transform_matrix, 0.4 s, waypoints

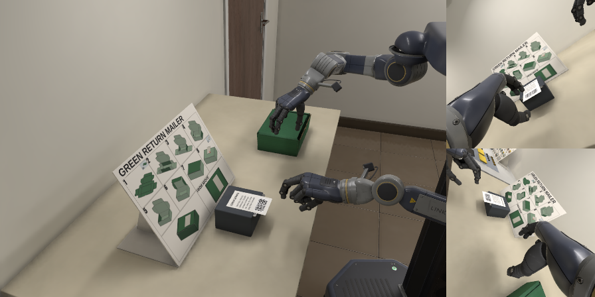R 477 -103 171, 15 9 -99, 85 50 17, 80, tips 15 -1 125, 23 94 126, 6 94 125, -10 40 66, -21 39 60. L 492 211 121, 53 -22 -82, -78 26 -57, 45, tips 15 -17 124, 24 -77 125, 6 -77 125, -10 -40 66, -21 -39 60. Base. Camera 651 974 742, 3 -86 -51, -100 -2 -2
right matrix: -0.511 0.847 0.146 0.477 0.860 0.503 0.087 -0.103 0.000 0.170 -0.985 0.171; gripper: 0.080; thumb: 0.015 -0.001 0.125; index: 0.023 0.094 0.126; middle: 0.006 0.094 0.125; ring: -0.010 0.040 0.066; little: -0.021 0.039 0.060
left matrix: -0.343 -0.776 0.530 0.492 -0.939 0.264 -0.221 0.211 0.031 -0.573 -0.819 0.121; gripper: 0.045; thumb: 0.015 -0.017 0.124; index: 0.024 -0.077 0.125; middle: 0.006 -0.077 0.125; ring: -0.010 -0.040 0.066; little: -0.021 -0.039 0.060
base: 0.000 0.000 0.000

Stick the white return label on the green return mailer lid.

right matrix: -0.500 0.854 0.143 0.477 0.866 0.492 0.089 -0.103 0.005 0.168 -0.986 0.171; ring: -0.010 0.040 0.065
left matrix: -0.291 -0.631 0.719 0.522 -0.954 0.139 -0.264 0.202 0.067 -0.763 -0.643 0.081; gripper: 0.038; thumb: 0.015 -0.020 0.124; index: 0.024 -0.075 0.125; middle: 0.006 -0.074 0.125; ring: -0.010 -0.041 0.066; little: -0.021 -0.039 0.059
